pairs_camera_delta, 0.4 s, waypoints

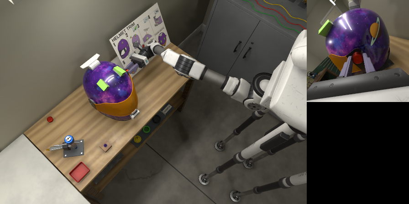R -146 -179 1366, -65 69 -32, -68 -33 65, 31. Base. Camera 2083, 5 -44 -89

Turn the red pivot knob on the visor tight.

position x=+0 y=+1 z=+1 rotation rx=-33.3 ry=+35.5 rz=-16.1 grip=-30 | base forward=+0 left=+0 turn_left=+0.0
